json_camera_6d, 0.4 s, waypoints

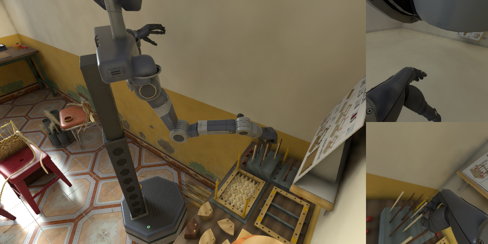R 436 104 1080, 32 68 66, 92 -40 -4, 4, tips 15 30 124, 16 58 126, 5 41 102, -10 40 66, -22 39 60. L -145 -511 1281, 86 14 48, -50 33 80, 96, tips 15 12 123, 21 -106 124, 4 -106 125, -13 -107 122, -28 -104 102. Base. Camera 980, -5 -79 -62
{"right": {"position": [0.436, 0.104, 1.080], "rotation": [-0.235, -0.619, 0.749, 0.917, -0.397, -0.041], "gripper": 0.004, "thumb": [0.015, 0.030, 0.124], "index": [0.016, 0.058, 0.126], "middle": [0.005, 0.041, 0.102], "ring": [-0.010, 0.040, 0.066], "little": [-0.022, 0.039, 0.060]}, "left": {"position": [-0.145, -0.511, 1.281], "rotation": [0.049, 0.932, -0.358, -0.499, 0.334, 0.799], "gripper": 0.096, "thumb": [0.015, 0.012, 0.123], "index": [0.021, -0.106, 0.124], "middle": [0.004, -0.106, 0.125], "ring": [-0.013, -0.107, 0.122], "little": [-0.028, -0.104, 0.102]}, "base": [0.000, 0.000, 0.000]}

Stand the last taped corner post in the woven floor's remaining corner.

{"right": {"position": [0.547, 0.093, 1.083], "rotation": [-0.369, -0.577, 0.729, 0.879, -0.472, 0.072], "gripper": 0.005, "thumb": [0.015, 0.031, 0.125], "index": [0.016, 0.058, 0.126], "middle": [0.005, 0.043, 0.110], "ring": [-0.010, 0.040, 0.065], "little": [-0.021, 0.039, 0.060]}, "left": {"position": [-0.145, -0.511, 1.280], "rotation": [0.050, 0.932, -0.359, -0.500, 0.334, 0.799], "gripper": 0.096, "thumb": [0.015, 0.012, 0.123], "index": [0.021, -0.106, 0.124], "middle": [0.004, -0.106, 0.125], "ring": [-0.013, -0.107, 0.122], "little": [-0.028, -0.104, 0.102]}, "base": [0.000, 0.000, 0.000]}
